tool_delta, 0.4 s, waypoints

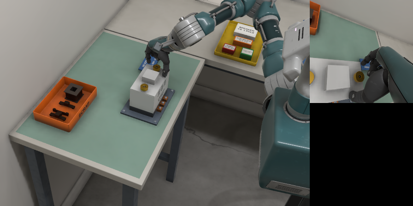R 64 856 1024, -1 100 -1, -63 0 78, 45, tips 15 6 124, 15 87 126, 6 44 74, -10 41 64, -22 39 58. Base. Camera 977, 5 71 70, 100 -7 0

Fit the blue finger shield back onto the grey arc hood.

R491512475500500500499t500500500i500500500m500500500r500499502l500500500 B500499500
